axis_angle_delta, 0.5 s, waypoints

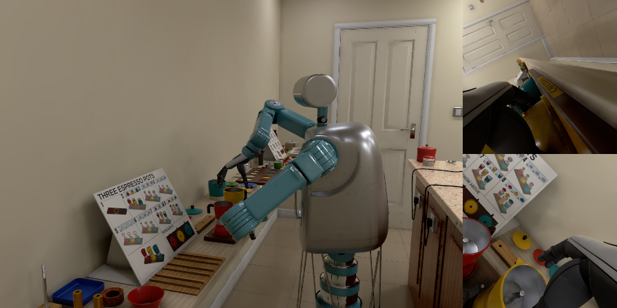R 439 -48 179, 0 1 -100, 99 13 0, 96, tips 15 -9 124, 24 103 125, 6 103 125. L 434 -44 44, 89 -29 -34, 31 95 0, 76, tips 15 -3 124, 23 -96 127, 5 -92 125. Base. Camera -18 1403 551, 30 -94 -16, -95 -31 0

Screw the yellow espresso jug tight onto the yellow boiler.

right position: 0.1 -0.1 -1.3; rotation: -0.01 0.00 -1.00 47.8; gripper: 9.1; thumb: 0.0 0.6 0.0; index: 0.0 -0.3 0.0; middle: 0.0 -0.5 0.0
left position: 0.0 -0.1 -0.1; rotation: 0.83 -0.32 -0.45 0.4; gripper: 6.2; thumb: -0.1 -4.2 -0.6; index: -0.1 1.6 0.2; middle: 0.1 2.2 -0.3
base: 0.0 0.0 0.0
